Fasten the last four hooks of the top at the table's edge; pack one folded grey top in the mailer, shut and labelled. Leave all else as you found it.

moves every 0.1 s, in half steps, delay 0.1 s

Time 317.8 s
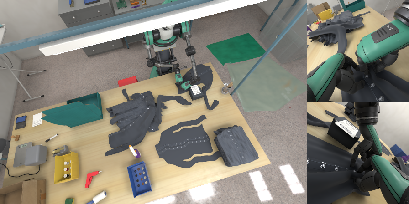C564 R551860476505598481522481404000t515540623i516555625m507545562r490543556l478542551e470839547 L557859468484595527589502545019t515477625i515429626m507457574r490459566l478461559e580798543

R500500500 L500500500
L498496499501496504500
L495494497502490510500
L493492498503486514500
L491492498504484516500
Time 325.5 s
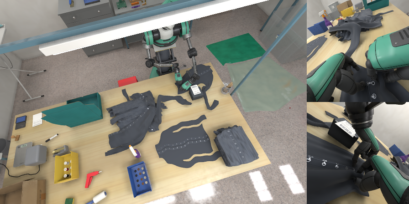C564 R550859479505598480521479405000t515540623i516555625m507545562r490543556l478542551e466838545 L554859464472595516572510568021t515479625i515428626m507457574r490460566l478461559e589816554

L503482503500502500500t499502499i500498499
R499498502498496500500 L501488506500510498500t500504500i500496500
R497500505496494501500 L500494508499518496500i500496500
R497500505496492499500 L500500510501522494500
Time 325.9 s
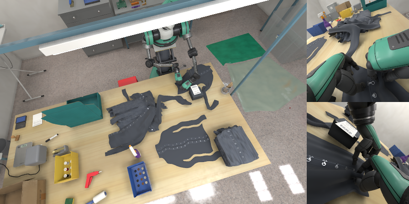C564 R550859479505598479523478405000t515540623i516555625m507545562r490543556l478542551e466838545 L555857465473595517575510565025t514481624i515425625m507457574r490460566l478461559e590816554

R497500503498494499500 L501500512502524493500
R498500500498494499500 L501500512502524493500
R498500499498494499500 L501500512501524494500
L502500510501524494500
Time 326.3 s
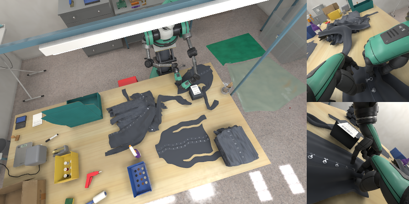C564 R550860479507597477527476407000t515540623i516555625m507545562r490543556l478542551e463839546 L555857467480596522585505552027t514483625i515424626m507457574r490460566l478461559e588811550

R500498498 L502498510501522494500
R501498498 L500498508501514496500
L501500504
hold
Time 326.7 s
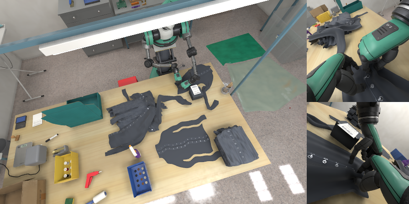C564 R550859479508597477528476407000t515540623i516555625m507545562r490543556l478542551e462839546 L556857469487596524591502542027t514483625i515424626m507457574r490460566l478461559e585806547

hold
hold
L500504500497502497500t501493500i500506500
L500508500493504496500
L500508500i500506500
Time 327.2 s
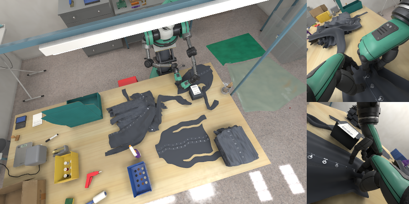C564 R550859478508597477528476407000t515540623i516555625m507545562r490543556l478542551e463838546 L556857469487596524591502541026t515482625i515425626m507457574r490460566l478461559e585806547

Lt500496499i500505499
Lt500488497i501512497m500500498r500499498l501500498
Lt500497499i500504499m499500500r499500500l501500500
L500502500t500494499i501507499m500500498r500500498l500500499
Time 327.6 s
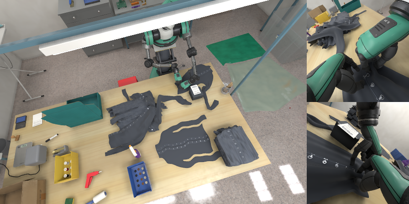C564 R550859479508597477528476407000t515540623i516555625m507545562r490543556l478542551e463838546 L556858469489597521592502540012t515473624i515434625m507457574r490460566l479461559e585807548

L500506500t499506502i499494502m500500501r500500501l500500501
L500508500
L499508502t500505501i499494501
R501500498496496501500
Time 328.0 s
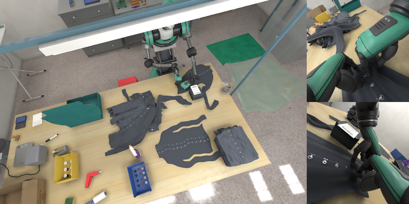C564 R550859479508597477528476407000t515540623i516555625m507545562r490543556l478542551e463838546 L556859469489597521592502540013t515473624i515433625m506457574r490460565l479461559e585807548

R503500495494494499500
R502500493493494498500 Lt501502500
R502500493495494497500
R502500493496496499500
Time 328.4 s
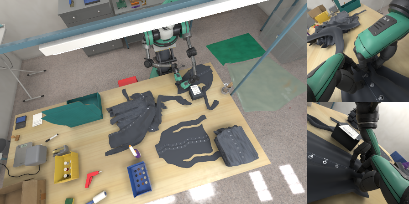C564 R550859478509596474530473409000t515540623i516555625m507545562r490543556l478542551e462838545 L556860469489597521592502540015t515474624i515431625m506457574r490460566l479461559e585807548

R504500491498500499500
R504500491498504499500
R504500493500506500500
R503500495
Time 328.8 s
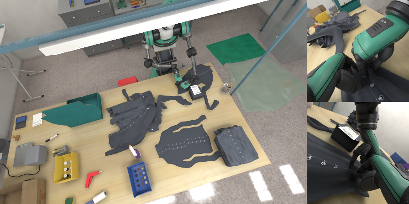C564 R551860476510596472530470409000t515540623i516555625m507545562r490543556l478542551e462838545 L556860469489597521592502540016t515475624i515431625m506457574r490460566l479461559e585807548

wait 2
Lt500502501
hold
R500502500502502501500 L500502500
R502504500511508503500 L500504500
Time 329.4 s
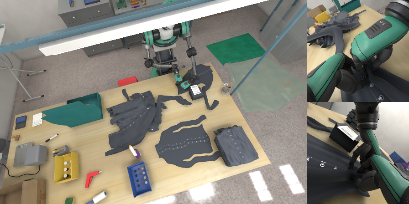C564 R551860475509596472529471409000t515540623i516555625m507545562r490543556l478542551e463838545 L556860469489597521592502540016t515475625i515431625m506457574r490460566l479461559e585807548

R502504500513510503500
R500502502509508502500
R497502505502506501500 L500504500
R496502507
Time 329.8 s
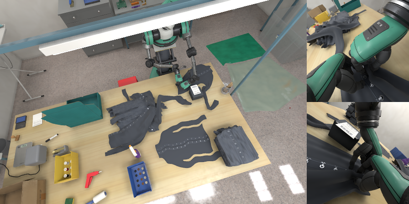C564 R551860476507597478525477406000t515540623i516555625m507545562r490543556l478542551e466838545 L556860469489597521592502540016t515475625i515431625m506457574r490460566l479461559e585807548

R496502509500502500500 Lt500502500
R496502509500502500500
R498502507500504500500
hold
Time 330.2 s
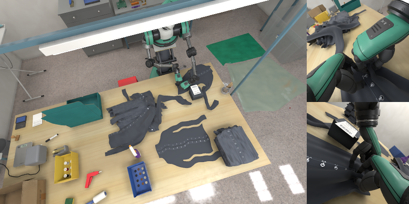C564 R550860477506597478522477405000t515540623i516555625m507545562r490543556l478542551e466838545 L556860469489597521592502540016t515475625i515431625m506457574r490460566l479461559e585807547

hold
hold
R501498498
hold
R503498495 Lt499501500
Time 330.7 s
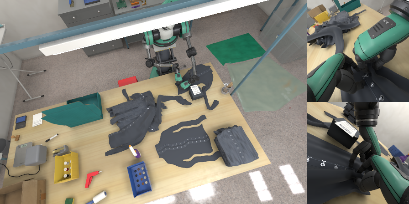C564 R550860478505597478521477405000t515540623i516555625m507545562r490543556l478542551e466838546 L556860469489597521592502540016t515475624i515431625m506457574r490460566l479461559e585807547

R503498495500502500500
R502498493
R502498493500504500500
R504500493
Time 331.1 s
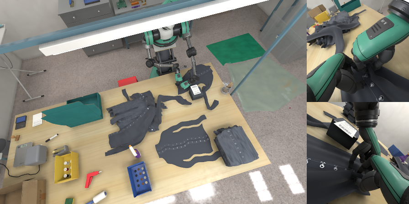C564 R551860477505597478520477405000t515540623i516555625m507545562r490543556l478542551e467838545 L556860469489597521592502540016t515475624i515431625m506457574r490460566l479461559e585807547

R505500495500504500500
hold
hold
hold
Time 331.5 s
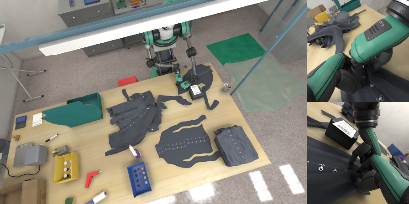C564 R551860476505597478518477404000t515540623i516555625m507545562r490543556l478542551e469838545 L556860469489597521592502540016t515475624i515431625m506457574r490460566l479461559e585807548

R497498503494500493500e484502502 Lt500499500i500501500
R496496507489500488500 Lt501486497i502514497m500500499r500500499l500500499
R494496510486500485500 Lt502472491i504527490m500500497r500500497l500500497
R494496510486500485500 Lt504464485i506534484
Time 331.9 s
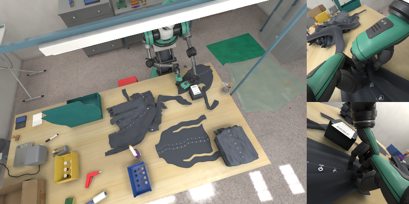C564 R551859476508596474517473405000t515540623i516555625m507545562r490543556l478542551e466838546 L556860469489597521592502540012t515473624i516434625m506457574r490460566l479461559e585807548

Lt502478491i503519491m500500497r500500497
R499500502495500495500 Lt499513504i498486505m500500502r500500502l500500502
R502500500500502498500 Lm500500503r500500502l500501503
R502500500500502500500 Li497487504
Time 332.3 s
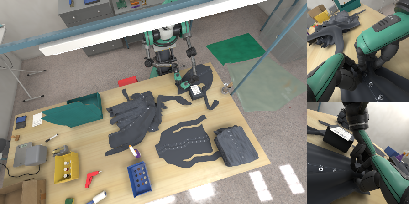C564 R551859477515594468515466407000t515540623i516555625m507545562r490543556l478542551e463840548 L556860469489597521592502540000t516459621i519448622m507457571r490460563l479461557e585807548

Lt499509502i498494501r500500502
Lt499508502i498496501
R500500500500498502500 L500498500t499510502i498494501
R499502502504496507500 L500494500t499510501i498494500
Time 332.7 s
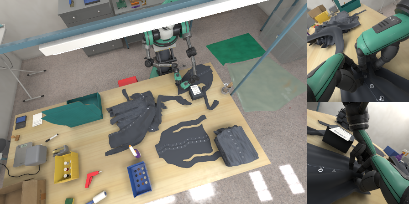C564 R551859477515594468514466407000t515540623i516555625m507545562r490543556l478542551e463840548 L556860469489597521592502540007t515469624i515436625m507457574r490460566l478461559e585807548

R497502505505492511500 L502492501t499509501i499495500
R497502505508490515500 L502490501t500506500i500499500
R497502505505490513500 L502490500t501500500i500502500
R499502502504494509500 L500492500t501496500i501502500
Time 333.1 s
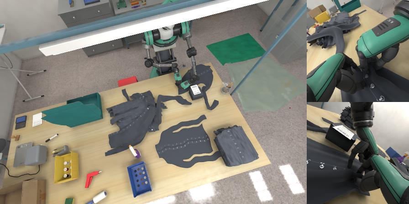C564 R550859478511595470519469407000t515540623i516555625m507545562r490543556l478542551e463839547 L556859469489597521592502540019t514478625i514430625m507457574r490460566l478461559e585807548

Lt500495500
Li500501500
hold
R500498502
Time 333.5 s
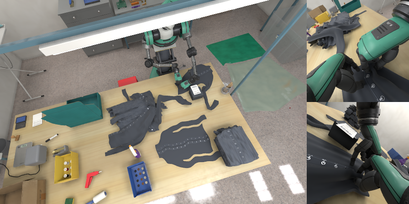C564 R550860478507596473524473407000t515540623i516555625m507545562r490543556l478542551e464839546 L556858469489597521592502540015t515475625i515432626m507457574r490460566l478461559e585807548

Rt504529485i506470483m500500502r500500501l500500501
Rt502511495i502487494m500500504r500500503
R500500500t500494501i499505500m499499509r500498508l501498504
Rt500489502i499510501m499499505r500498506l501498507
Rt501489502i499510501
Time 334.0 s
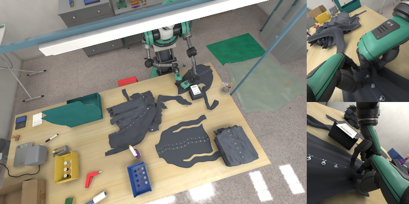C564 R550860478507596473524473407000t514536623i516558625m506544569r490541561l479540554e464839546 L556858469489597521592502540014t515474625i515432626m507457574r490460566l478461559e585807548

Rt501490501i499508500m500500502r500500502
Rt501492501i500502500r500500502l500500502
Ri500499500
Rt500494501m500500502r500500502
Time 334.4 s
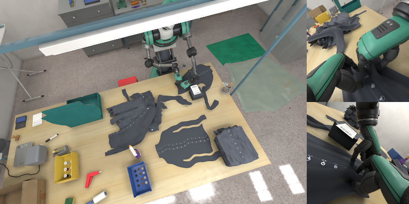C564 R550859478507596473524473407011t515529624i515566625m506544571r490541564l479539559e464839546 L556858469489597521592502540014t515474625i515432626m507457574r490460566l478461559e585807548

Rm500500502
Rm500500502
hold
Rt500496501m500500501
hold
R500496500
R500486500
R500480502496498499500t500497501
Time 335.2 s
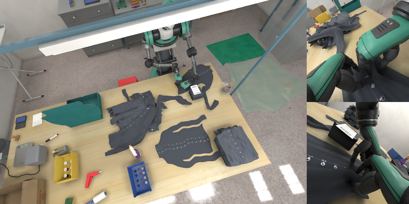C564 R550859478507596474524473407013t515527625i515565625m506543574r490541566l479539560e464839546 L556858469489597521592502540014t515474625i515432626m507457574r490460566l478461559e585807548

R501478504489496497500t500501500
R499482506482492494500t500504499
R500484508477490491500
R500486510475488492500
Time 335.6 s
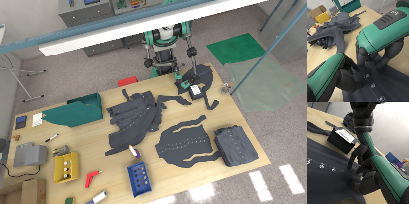C564 R550855478510593466527464411012t515527625i515565625m506543574r490541566l479539560e462839546 L556858469489597521592502540014t515474625i515432626m507457574r490460566l478461559e585807548

R500488510475488492500
R501490506482492494500
R501496504491496496500
hold
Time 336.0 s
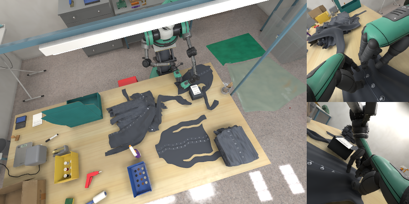C564 R551853479517587454530451418011t515528624i515565625m506543574r490541566l479539560e456840549 L556858469489597521592502540014t515474625i515432626m507457574r490460566l478461559e585807548

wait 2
Rt501501500i499502500
Rt520510499i500511501m500500509r500500502
Rt542528489i501543496m498517538r499502524l500498508
Rt548545473i508566481m495565549r495535552l495511534
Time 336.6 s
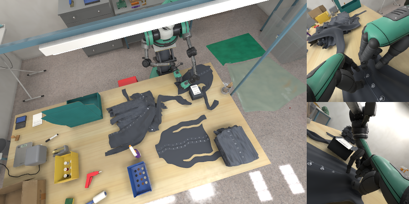C564 R551852479518587453530450419010t520530624i515568626m506543576r490540566l479539560e455840549 L556858469489597521592502540014t515474625i515432626m507457574r490460566l478461559e585807548

Rt530555460i510561472m497599524r492588539l485550543
Rt498552459i509533479m500591489r494595509l478579518
Rt488532475i504512490r497568480l485570492
Rt495510490i502503497m502514490r500530487l494529489
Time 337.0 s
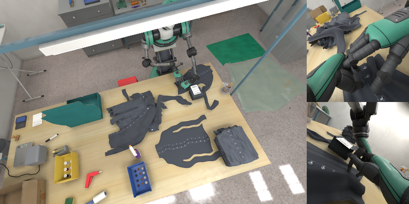C564 R551854480517587454530451418030t569589586i523637604m502630621r484605620l464584605e455841549 L556857468488597521591502541014t515474625i514432626m507457574r490460566l478461559e585806547

Rt500497502i497487511m500496502r500519491l501507495
Rt498482511i494456526m499453512r499491502l502488508 Lt500500499i501504499
Rt486470513i493425525m501416488r500442491l509452511
Rt473459506i497422511m502419458r501427461l516426486 Li501504500
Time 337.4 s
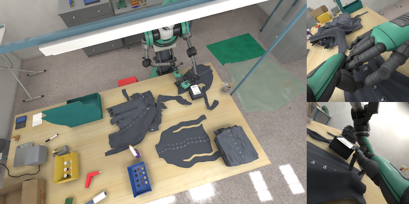C564 R551854481518587454530451418020t561599578i522633607m503633619r489616618l459616592e455841550 L556856468487597522591503541015t515474625i514430626m507457574r490460566l478461559e585805547

Rt468461495i500450499m503453454r503446447l515440464
Rt476472492r502481459l512473458 Li500500501
Rt487485494i500494498r501498483l504496478 Li500499500
Rt494495497m500499494r500500495
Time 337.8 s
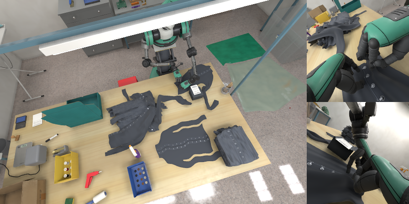C564 R551852479518587453530450419000t530550585i518547624m506544581r490541571l477539568e455840549 L556858469489597522592502540013t515474624i515434626m507457574r490460566l478461559e585807548

R500502498498500500500t498500498i500501500m500500495r500500498l500500498 L500500500t500501501i500498500
R502508493491498498500t499500498 L500504502500498500500
R503514489484496494500 L499506504
R505518486482496492500i500502501 L499508506500498500500
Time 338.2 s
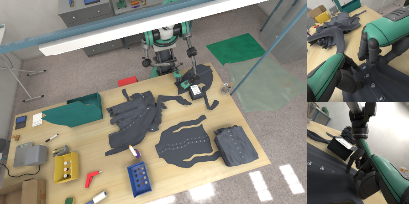C564 R551853479518586452531448420000t523543583i518547624m506543575r490540566l477539560e455840549 L556858469489597521592502540015t515475625i515432626m507457574r490460566l478461559e585807548

R505518488484496494500t499501498i499502501e489502505 L501506504500498500500
R504518491491496496500t499501499 L500506502
R502516493 L500506500
R501514496
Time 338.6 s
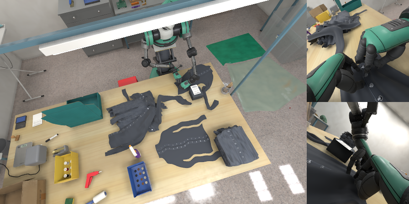C564 R552856476523580444530439426000t522544581i517548624m506543575r490540566l477539560e453841550 L556860470489597521591502541015t515475625i515432626m507457574r490460566l478461559e586809549

R501508498 L500506502t500501500
R501504498 Lt500501499
hold
hold
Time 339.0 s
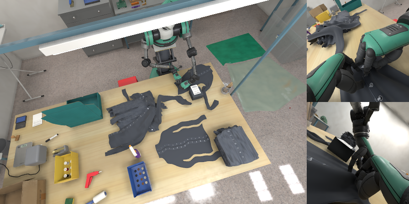C564 R552858475524579444531439427000t521544580i517548625m506543575r490540566l477539560e453841551 L556860470489597521591502541015t515475624i515432626m507457574r490460566l478461559e586809549

Li499499499
hold
Lt500501501
Li500502500
R500502500 Lt501494499i501508499m500500499r500500498l501499499
R500506500 Lt501488497i502514497m500500497r500500497l501499497
R500508500 Lt501487497
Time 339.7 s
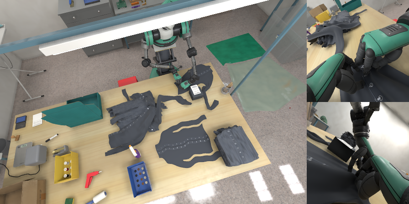C564 R552858475524579444530439427000t521544580i517548625m506543575r490540566l477539560e454841551 L556860470489597521591502541014t515474624i515433625m507457574r490460566l479461559e586809549

R500506500 Lt500494499i501505499m500500497r500500497l501500497
R500504500 Lt500500501i500499501m500500497r500500497
Lt499502501i499497501m500500497l500500498
Lt499503501i499497501m500500497r500500497
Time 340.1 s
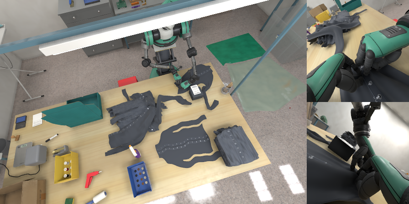C564 R552860475524579444531439427000t521544580i517548625m506543575r490540566l477539560e454841551 L556860470489597521591502541001t516466622i517442623m507457570r491460562l479461556e586809549

R501500498 Lr499499499l500499499
R503500497 L500502500m499500500l500499500
R503500495 Lt500503501i500498501m500500502r500499502l500500501
Lm500500503l500501502
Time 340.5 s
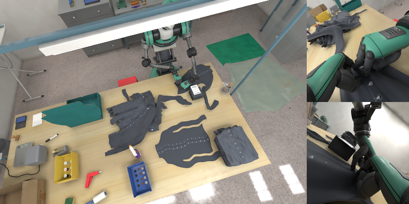C564 R553860475524579444530439427000t521544580i517548625m506543575r490540566l477539560e454841551 L556860470488597521591502541004t516467623i516440624m507456567r490459560l479460554e586809549

R501500498 Lm500500503r500500502l500501502
Lr500500502l500500502
Li499500500m500500502
hold
Lr500500501l501500501
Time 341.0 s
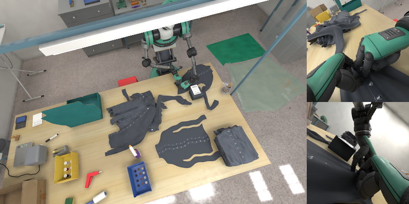C564 R553860474524579444531439427000t521544580i517548625m506543575r490540566l477539560e454841551 L556860470488597521591502541005t516468623i515438625m507457571r490459563l478460557e586809549

Lm500500501
Lt499503501i500499500
Lt499505501i500496500m500500501r500501501l500500501
Lt499509501i499492501m500500502
Lt499511501i499490501r500500502l500500501
Lt499511501i499491501
Lt499510501i500493500
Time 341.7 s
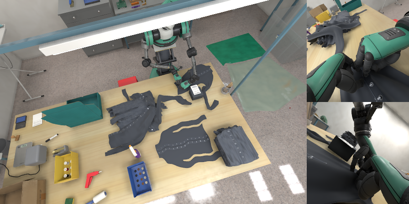C564 R553860475524579444530439427000t521544580i517548625m506543575r490540566l477539560e454841551 L556860470488597521591502541011t516471624i515433625m507457573r490460565l479460559e586809549

Lt499509501i500495500
Lt499509500
Lt499509500
Lt499508500
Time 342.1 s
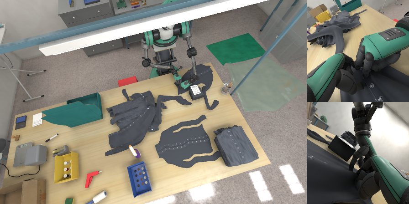C564 R553860475524579444530439427000t521544580i517548625m506543575r490540566l477539560e454841551 L556860470488597521591502541021t515478624i515425626m507457574r490459566l479460559e586809549

hold
Lt500497500i501505499r500500499
Lt500491499i501510498m500500498r500500497l500500498
Lt501485498i502515497m500500497
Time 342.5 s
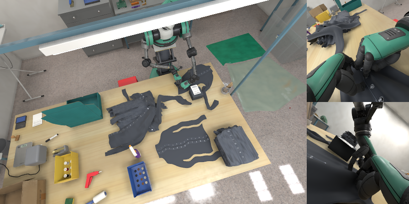C564 R553860475524579444530439427000t521544580i517548625m506543575r490540566l477539560e454841551 L556860470489597521591502541022t515480624i515428625m507457574r490459566l479460559e586809549

Lt500485497i501513497m500500497r500500497l501500497
Lt500492499i500506499m500500497r500500497
Lt499499501i499500501m500500497l501499498
Lt499502501i499497501m500500497r499500497l500500498
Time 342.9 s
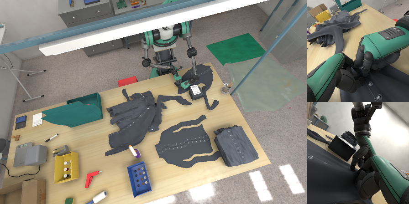C564 R553860474524579444531439427000t521544580i517548625m506543575r490540566l477539560e454841551 L556860470489597521591502541004t516467622i516440623m507457570r491460562l479460556e586809549

Lt499502501i499497501m500500497l500500498
Lm500499498r500499498l500499498
Lt500503501i500499501m500499500r500499500l500499500
Lt499503501i500499501m499500502r500499502l500500502
R500498500 Li500499501m499500503r500500503
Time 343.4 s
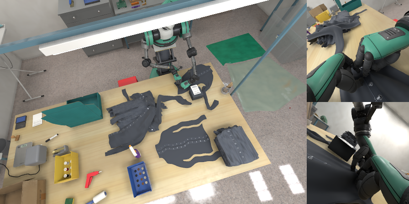C564 R553860474524579444530439427000t521544580i517548625m506543575r490540566l477539560e454841551 L556860470488597521591502541007t516468623i516437624m507456567r490459560l479459554e586809549

R499494502 L500500500m500500503l500501502
R495490505 L500498500m500500503r500500502l501501502
R494492508 L500496500
R492494508 L500496500m500500502r500500502
